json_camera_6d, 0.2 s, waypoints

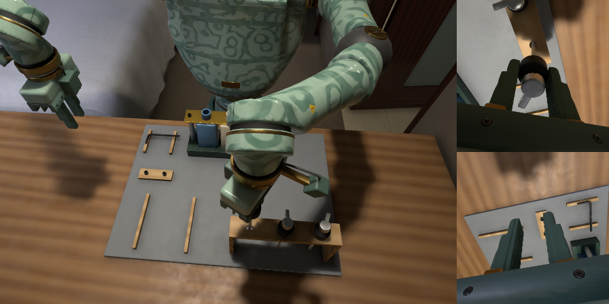R -325 -74 618, 1 59 81, 8 -81 58, 25. L 40 95 509, 2 57 82, -58 67 -46, 31. Base. Camera 695, -1 -58 -82
{"right": {"position": [-0.325, -0.074, 0.618], "rotation": [-0.997, -0.063, 0.053, 0.082, -0.808, 0.583], "gripper": 0.025}, "left": {"position": [0.040, 0.095, 0.509], "rotation": [0.814, 0.467, -0.346, -0.580, 0.673, -0.459], "gripper": 0.031}, "base": [0.000, 0.000, 0.000]}

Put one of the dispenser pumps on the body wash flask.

{"right": {"position": [-0.325, -0.073, 0.619], "rotation": [-0.997, -0.063, 0.053, 0.082, -0.808, 0.583], "gripper": 0.025}, "left": {"position": [0.033, 0.050, 0.473], "rotation": [0.974, 0.174, -0.142, -0.225, 0.801, -0.555], "gripper": 0.000}, "base": [0.000, 0.000, 0.000]}
